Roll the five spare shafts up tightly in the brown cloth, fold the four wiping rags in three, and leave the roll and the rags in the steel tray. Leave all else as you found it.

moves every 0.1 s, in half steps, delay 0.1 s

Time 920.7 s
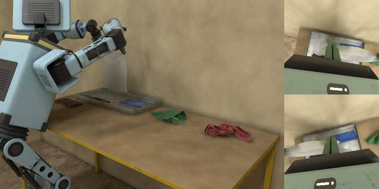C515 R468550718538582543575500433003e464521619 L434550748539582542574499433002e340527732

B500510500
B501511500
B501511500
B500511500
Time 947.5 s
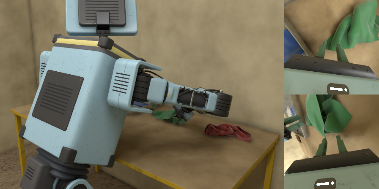C515 R544634614456571555563568463031e575578508 L521630659542590504509500400032e422567654

hold
hold
hold
R497500504 L500504500
R491502507e499494510 L500510500
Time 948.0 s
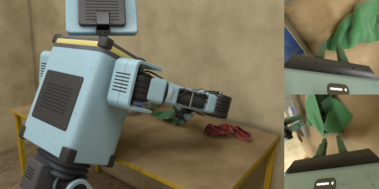C515 R544634615455570556562570463031e575579508 L521631658542590504509500400032e422568654

R486502514e498494516 L500518500
R481500517 L500522500
R479502517 L498524500
R484498516 L500520500
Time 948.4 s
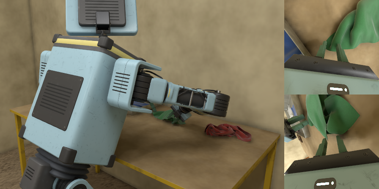C515 R540635617455570555562570463031e574579511 L521635658542590504509500400032e422570654

R486500514 L500518498
R486500514 L500514498
R486500514 L500512500e506500499
R486500512 L500512502
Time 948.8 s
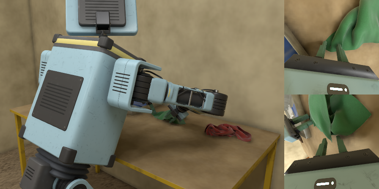C515 R537635621455570556562570463031e573579514 L521639658542590504509500400032e422571653

R490500511 L500508502
R495500507 L498506500
R497500504 L498506500500500502500
hold
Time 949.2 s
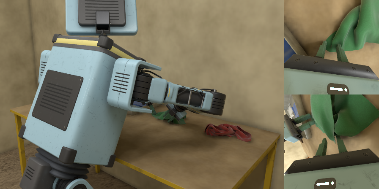C515 R535635623455570556562569463031e572579517 L521639658543590504509500400032e423571653

hold
R499500504
R501500506500500500497 L498506500500500500495
R501500506
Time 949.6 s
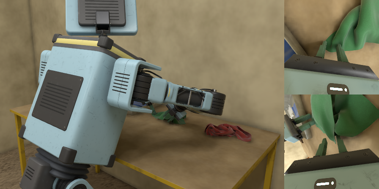C515 R535635623455570556562569463031e572579517 L521639658542590504509500400032e423571653

L498506498
hold
hold
R502500502500500500496 L498506500500500502496
L498506498
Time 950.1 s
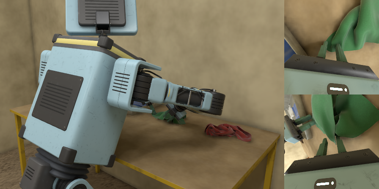C515 R535635624455570556562569463028e572579518 L521639658543590504509500400027e423571653

R500500500
hold
hold
R500500500500500500496 L500506498500500502495
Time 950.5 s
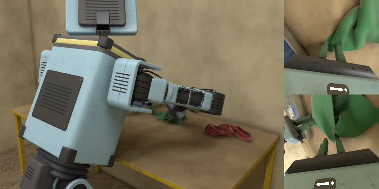C515 R535635624455570556562569463024e572579518 L521639658542590504509500400023e423571653

hold
R502500502500500500496 L498506498500500500496
hold
R500500500 L498506498
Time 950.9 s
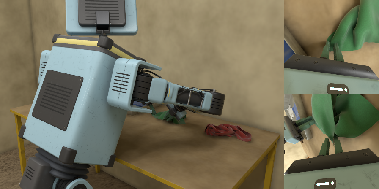C515 R535634624455570556562570463016e572579518 L521639658543590504509500400015e423571653

hold
R500502500500500500493 L498506498500500502496
hold
R500500500500500500503 L498506498
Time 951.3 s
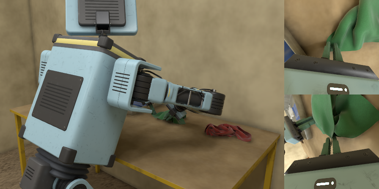C515 R535635624455570556562569463009e572580518 L521639658542590504509500400011e423571653

hold
R500500500500500500496 L498506498500500500497
hold
L498506500500500502503
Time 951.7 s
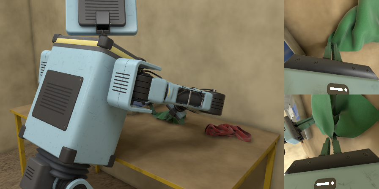C515 R535635623455570556562570463006e572580518 L521639657543590505509501400006e423571653

R500500502500500500503
R502500500500500500497 L500506498500500502497
R502500500500500500497
R500500500500500500505 L498506498
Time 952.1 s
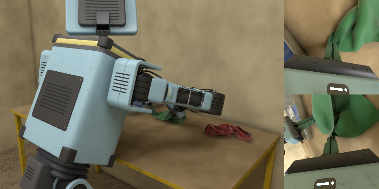C515 R535635624455570556562569463002e572580518 L521639657542591504509501400003e423571653

hold
R500500500500500500495
L498506500498500500490
L498506498
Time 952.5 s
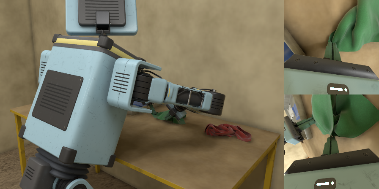C515 R535635624455570556562570463002e572580518 L521639657542591504509501400003e423571653

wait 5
L498504500
R500498500 L498502500500500502500
R500496500 L496498497500498502500
R500492498498500500500 L494492497500496500500
